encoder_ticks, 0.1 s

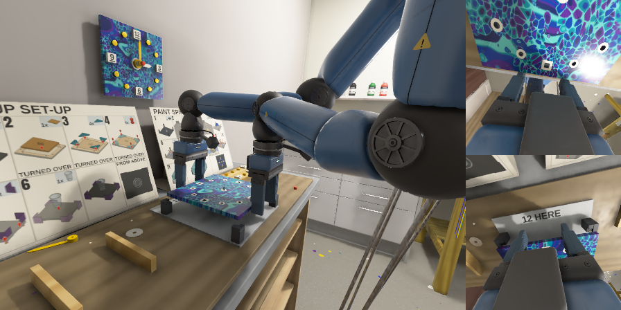R joints -24 27 65 -1 -90 24, 556 -9 920, 2 -1 -100, 0 -100 1, 70. L joints -42 -4 105 1 -102 42, 321 -8 917, -2 0 -100, 0 -100 0, 70. Torso joints 816. Base. Camera 145 461 1136, 49 -85 -21, -86 -51 5
1776,2353,2782,2036,1021,2322,70,1568,2003,3243,2059,891,2528,70,816,0,0,2048

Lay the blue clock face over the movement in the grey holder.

1773,2348,2774,2040,1021,2323,70,1570,2005,3235,2051,908,2526,70,816,0,0,2048
